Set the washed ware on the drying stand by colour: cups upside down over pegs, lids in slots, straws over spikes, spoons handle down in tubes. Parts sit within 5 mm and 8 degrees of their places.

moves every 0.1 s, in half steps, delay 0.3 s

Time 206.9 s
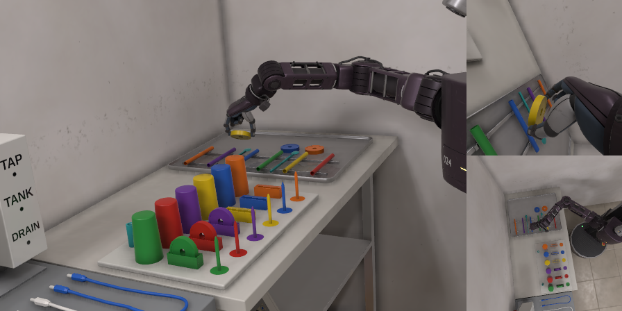C518 R494611659499596527403493524036t513505604i512570605m505538553r492535548l482535543e582579659

R500470386470506510500e478480487
R498472387470506510500
R498470387470506510500
R498472387469506508500
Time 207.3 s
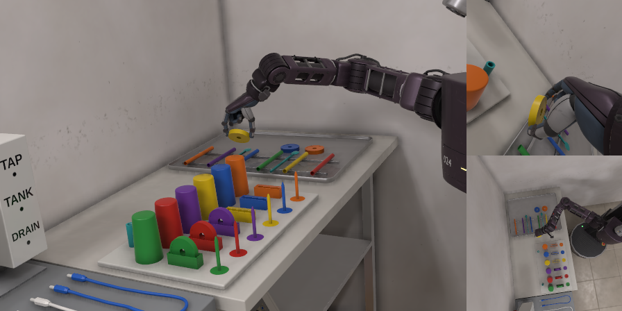C518 R494605636494600506405492530036t513505604i512570605m505538553r492536547l482535543e577577657

R500472386467506509500
R500474386467506509500
R500476386467506509500
R498488387467506509500e463484473
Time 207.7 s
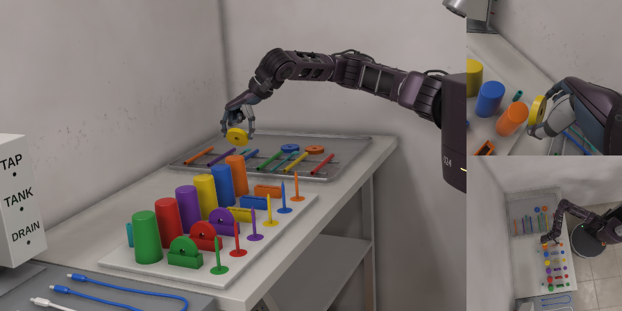C518 R493599613487598486407493536036t513505604i512570605m505538553r492536547l482535543e571573654

R498504387466506511500e465486473
R499530394466506511500
R501560407466506511500
R500582430468506511500
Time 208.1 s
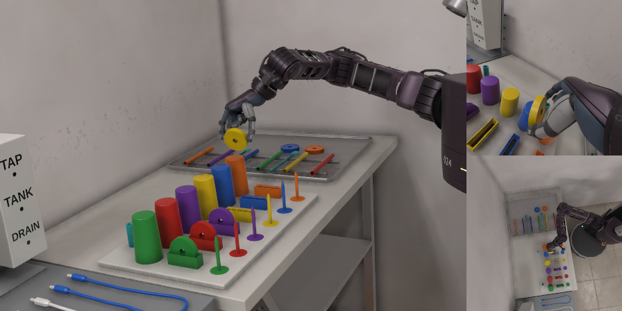C518 R493596590480591465409495541036t513505604i512570605m505538553r492536547l482535543e563569648

R501594454474506509500
R503588473482504506500
R504568485488502504500
R502540493492502503500
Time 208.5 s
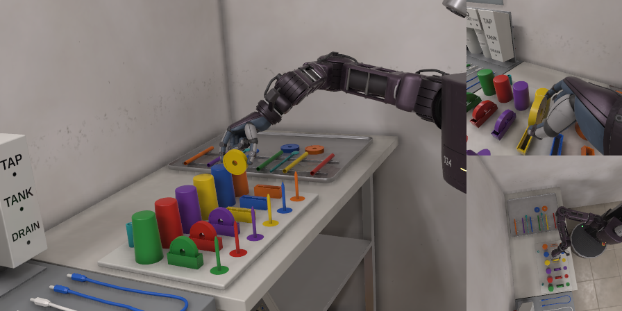C518 R492605574473581449411498545036t513505604i512570605m505538553r492536547l482535543e558573645

R502518496t499513500
R502504499
hold
hold
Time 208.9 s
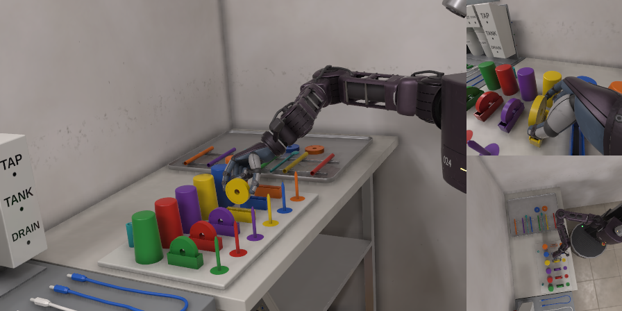C518 R492619570469575442412500547036t513505604i512570605m505538553r492536547l482535543e557581644

hold
hold
R500498500
hold
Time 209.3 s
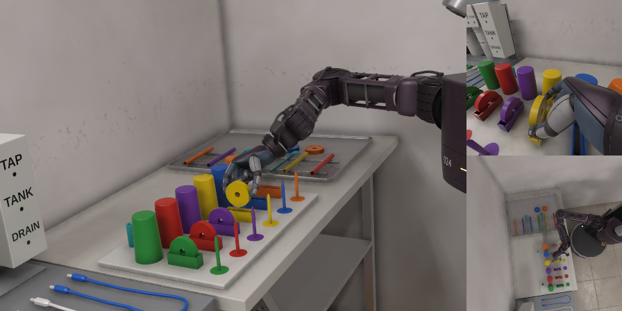C518 R492620570468575442412500547037t511505605i512570605m505538553r492536547l482535543e557581644

hold
Rt502513500
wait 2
R500506500497500500500
R500514503496502501500
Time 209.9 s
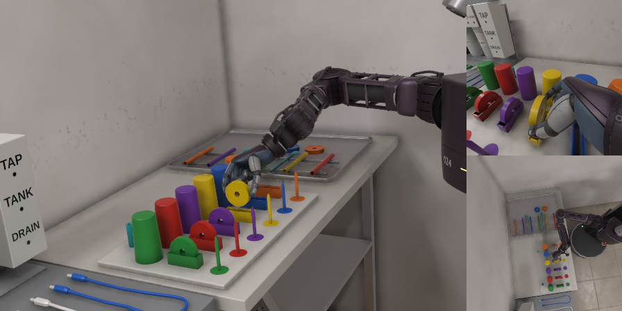C518 R492620570468575442412500547037t512505605i512570605m505538553r492536547l482535543e557581644

R501520502
R502522499
R500526497498500501500
R500524497e498506497
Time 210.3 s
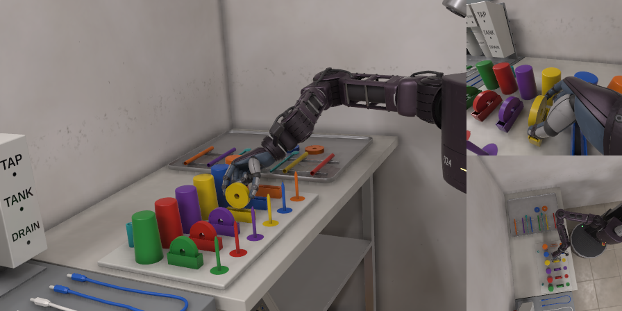C518 R492622570468574440412500548037t512505605i512570605m505538553r492536547l482535543e557582645

R502522499
R502518499
R502512499
hold
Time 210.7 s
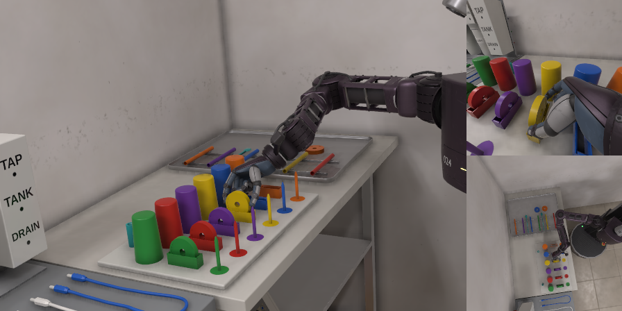C518 R492627570467573440412500548037t512505605i512570605m505538553r492536547l482535543e557584644

hold
Rt500510500i501491500
R502500499500498500500t500503500i500497500
Rt500499500i500501500
R503496500t500497500i500503500
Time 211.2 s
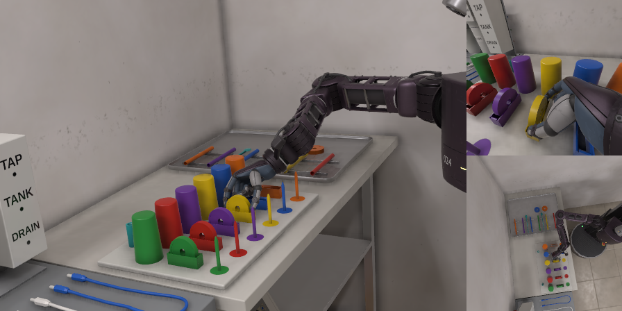C518 R492629570467573440412500548037t512505605i513570605m505538553r492536547l482535543e557585644

R509480506503500500500t500495500i500505500
R518458514506500501500t500491500i500511500m500499504r500500503l501498502
R523436535516496501500t500495500i500509500m500500505r500499503l501497503
R525422554526490501500i500504500m500500505r500498506l500499504
